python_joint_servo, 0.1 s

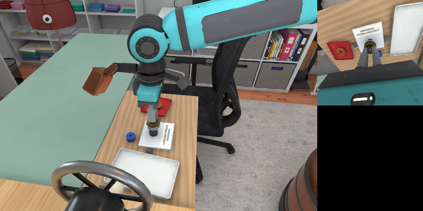R joints -28 28 76 0 76 8, 824 408 834, 0 0 -100, -35 94 0, 13. Camera 587 770 1242, 39 -65 -65, -87 -50 -2
arm.servo_j([-0.491, 0.487, 1.325, 0.000, 1.323, 0.136])
arm.gripper.move(0.013)

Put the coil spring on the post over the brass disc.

arm.servo_j([-0.491, 0.489, 1.333, 0.000, 1.313, 0.137])
arm.gripper.move(0.010)
